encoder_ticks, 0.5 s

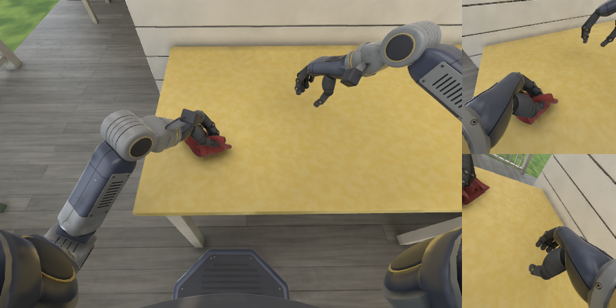R joints 60 85 -82 92 93 -58 -11, 544 -215 903, 5 5 -100, 76 65 7, 43, tips 15 18 125, 21 76 125, 4 76 126, -12 77 121, -28 78 109. L joints 52 33 -73 123 36 -78 52, 427 43 856, -3 -54 -84, -100 6 0, 4, tips 13 -39 124, 21 -58 126, 4 -59 126, -13 -53 122, -27 -53 109. Torso joints 466. Base. Head 0 58. Camera 102 -1 1312, 53 0 -85, 0 -100 0
2734,3015,1118,3093,3105,1389,1918,43,15,18,125,21,76,125,4,76,126,-12,77,121,-28,78,109,2643,2425,1214,3453,2458,1156,2635,4,13,-39,124,21,-58,126,4,-59,126,-13,-53,122,-27,-53,109,466,0,0,2048,2048,2708

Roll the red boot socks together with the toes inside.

2734,3015,1118,3094,3105,1389,1918,44,15,18,125,21,76,125,4,76,126,-12,77,121,-28,78,109,2684,2430,1234,3477,2512,1133,2608,0,21,-80,99,20,-33,114,5,-45,119,-12,-51,122,-27,-53,109,466,0,0,2048,2047,2707
